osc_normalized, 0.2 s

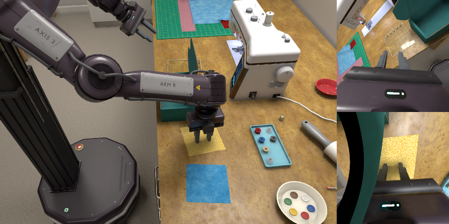R 548 -203 773, 0 0 -100, 99 14 0, 31. L 395 212 936, 71 -1 -71, -51 -71 -50, 30. Base. Camera 412 -746 1484, 3 69 -72, 100 -7 -3

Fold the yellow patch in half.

[-0.001, -0.002, -0.003, 0.000, 0.000, 0.000, 0.62, -0.002, -0.001, 0.001, 0.000, 0.000, 0.000, 0.45, 0.000, 0.000, 0.000]
